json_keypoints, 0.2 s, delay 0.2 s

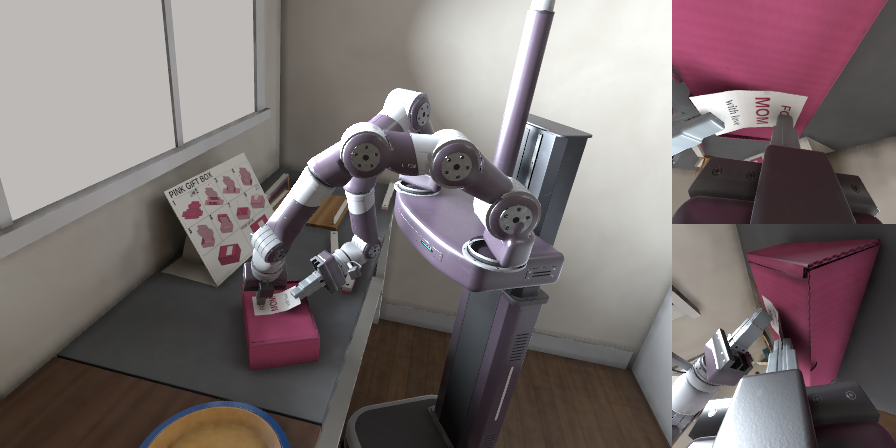R 432 -25 892, 87 27 -41, -43 0 -90, 0. L 521 -32 888, 5 -42 -90, 100 -1 6, 0. Base. Camera 618 856 1529, -27 -86 -44, -96 27 7
{"right": {"points": [327.3, -57.3, 942.2, 435.8, -24.7, 901.6, 427.2, -24.8, 883.3]}, "left": {"points": [514.3, 18.9, 996.7, 530.7, -32.0, 888.8, 510.8, -31.8, 887.5]}, "base": [0.0, 0.0, 0.000]}

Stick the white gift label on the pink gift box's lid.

{"right": {"points": [326.1, -58.0, 942.7, 437.2, -25.3, 907.5, 423.3, -25.4, 878.4]}, "left": {"points": [513.9, 18.6, 992.3, 530.4, -32.1, 884.2, 510.4, -32.0, 883.0]}, "base": [0.0, -0.1, 0.000]}
